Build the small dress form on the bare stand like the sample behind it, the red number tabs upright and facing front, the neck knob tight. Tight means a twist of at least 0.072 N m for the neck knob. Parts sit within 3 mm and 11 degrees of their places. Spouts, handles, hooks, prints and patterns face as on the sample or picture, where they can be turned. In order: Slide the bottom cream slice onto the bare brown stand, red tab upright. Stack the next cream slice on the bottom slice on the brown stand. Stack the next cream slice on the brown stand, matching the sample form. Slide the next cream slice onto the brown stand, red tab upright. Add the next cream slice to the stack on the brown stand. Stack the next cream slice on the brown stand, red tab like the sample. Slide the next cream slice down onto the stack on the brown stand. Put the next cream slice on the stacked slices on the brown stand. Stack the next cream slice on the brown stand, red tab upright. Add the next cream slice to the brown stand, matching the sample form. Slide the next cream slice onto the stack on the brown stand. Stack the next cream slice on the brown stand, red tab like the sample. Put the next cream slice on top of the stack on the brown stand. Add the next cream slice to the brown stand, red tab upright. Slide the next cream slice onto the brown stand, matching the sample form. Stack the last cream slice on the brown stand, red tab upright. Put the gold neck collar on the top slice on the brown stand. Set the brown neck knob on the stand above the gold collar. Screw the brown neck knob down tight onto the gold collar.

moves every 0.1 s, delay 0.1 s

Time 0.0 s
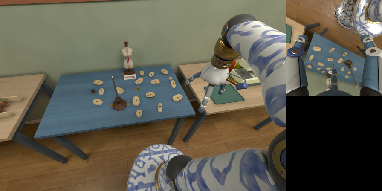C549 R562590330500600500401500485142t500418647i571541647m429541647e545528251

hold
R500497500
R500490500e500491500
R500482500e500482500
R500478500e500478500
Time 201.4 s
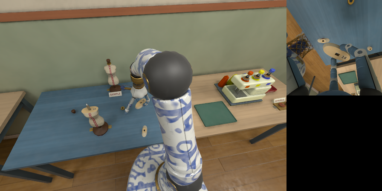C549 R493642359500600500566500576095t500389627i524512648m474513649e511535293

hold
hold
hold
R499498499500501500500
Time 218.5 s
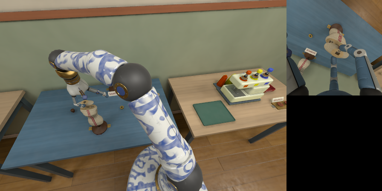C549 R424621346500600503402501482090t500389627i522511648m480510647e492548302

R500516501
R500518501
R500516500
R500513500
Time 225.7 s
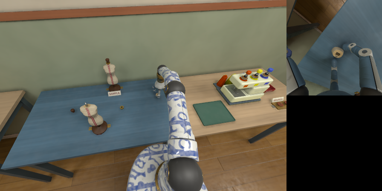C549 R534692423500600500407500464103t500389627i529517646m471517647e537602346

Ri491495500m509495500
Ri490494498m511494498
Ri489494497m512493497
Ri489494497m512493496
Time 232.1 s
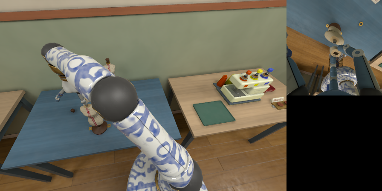C549 R423613343499600502599500515086t500389627i519508648m481507647e484546288

hold
hold
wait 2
R497500503500500499500
R495502505
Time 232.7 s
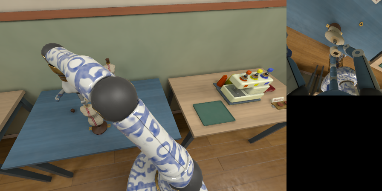C549 R422613343500600501599500516086t500389627i519508648m481507647e483547288

R494505506500500499500
R496506504500500499500
R497507502
R499508501
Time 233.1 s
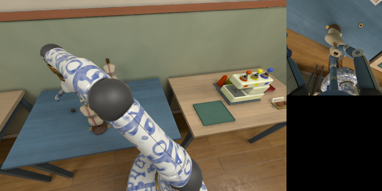C549 R420616345501600501599499516086t500389627i519508648m481507647e480549290

R500508500
R500508500
R500507500
R500506500
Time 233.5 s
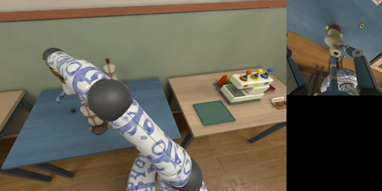C549 R420620345501600501599499516086t500389627i519508648m481507647e480550290

hold
hold
hold
R500506500
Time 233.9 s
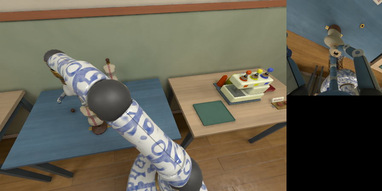C549 R420620345501600501599499516086t500389627i519508648m481507647e480550290

R500513500
R500516500
R501514500
R501508500
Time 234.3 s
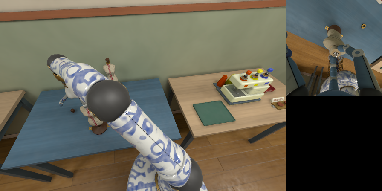C549 R420626345501600501599499516086t500389627i519508648m481507647e479551290

hold
hold
R500501500500500499500t500509508i508505500m492504499
Rt500520515i507504499m493504499
Rt500520514m493504498
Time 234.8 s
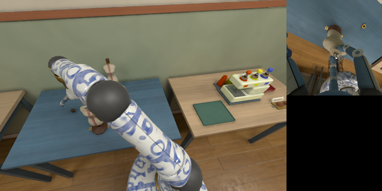C549 R420627345502600502599498516086t500393631i521509647m480508647e479551290

Rt500523512i508505499m491506500
Rt500523509i504504500m495505500
Rt500520506i502504500m498504501
Rt500516503
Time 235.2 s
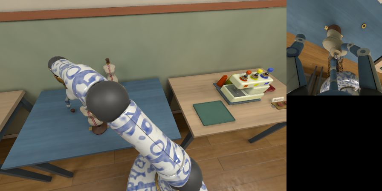C549 R420627345502600502599498516079t500422647i529514647m471514646e479551290

Rt500513501
Rt500512500i499501500m501501500
Rt500512499
Rt500511498
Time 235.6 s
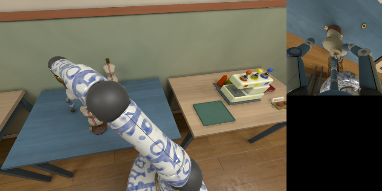C549 R420627345502600502599498516068t500439648i528516647m472516647e479551290

Rt500509498
R500498500t500501499i498499500m502499500
R500486500t500504500
R501475502500499500500t500509500
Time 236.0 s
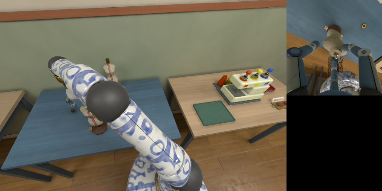C549 R420626345502600501599498516061t500448647i527516647m473516647e479551290

R507476514500494500500t500512500
R512486528500488500500t500512500
R517504538499485500500t500512500
R521519541499483500500
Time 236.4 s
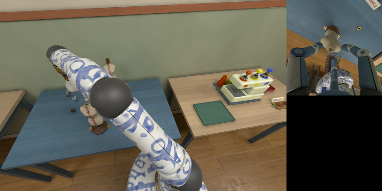C549 R424618353501600502596498528050t500461647i526515647m474515647e481553297

R523527540500483501500t500506498i491495497m509495497
R523529537500483501500t500502500i499500500m500499500
R524532533500483500500t500504499i497498499m504498499
R525535531500483500500t500511497i490494495m510494495e504512518
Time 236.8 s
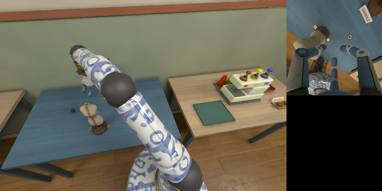C549 R433630370501600501586499552040t500468646i522513646m478513646e483558307

R526537527500483501500t500502501i503501501m497502501
R525539524500483501500t500499501i505503502
R525542520501483500500
R523544516501483500500
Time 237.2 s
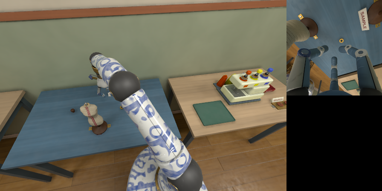C549 R445647382500600500570500572039t500472646i523513646m477513646e486563315

R521547512500483500500
R518548509500483500500
R515549507500483500500
R511547504500484500500
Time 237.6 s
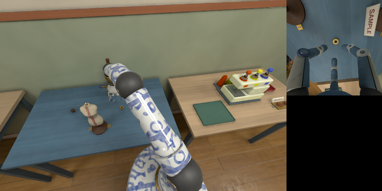C549 R453668387500600500549500587043t500471646i525515647m475515647e488571323

R507540502500489500500
R504529500501495501500
R501515499501498501500
hold
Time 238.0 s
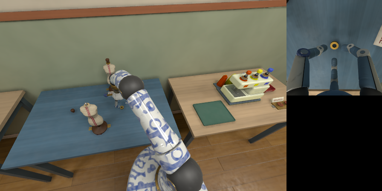C549 R456684387500600500536500593043t500471646i525515647m475515647e488578327

R500500500
hold
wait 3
R501510501
R501519501
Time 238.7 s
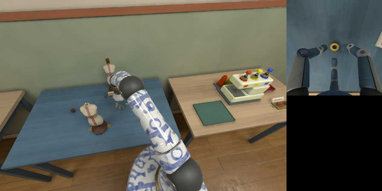C549 R456685388500600500536500593043t500471646i525515647m475515647e487579327

R500520500
R500514500
R500507500
hold
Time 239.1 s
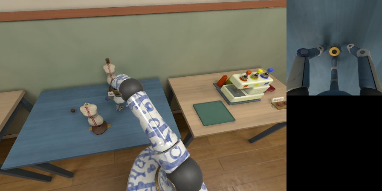C549 R456692388500600500536500593043t500471646i525515647m474514647e487583329

hold
Rt500505500i495497500m505497500
Rt500511500i490494500m510495500
Rt500502500i496498499m504498499
Rt500505498i492495497m508495497
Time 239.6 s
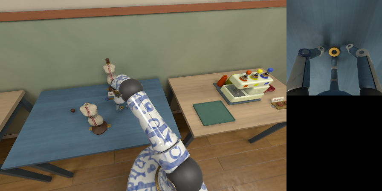C549 R456692388500600501536500593031t500477646i520512647m479512647e487583328

Rt500506497i491495496m509495496
Rt500507498
hold
hold
hold
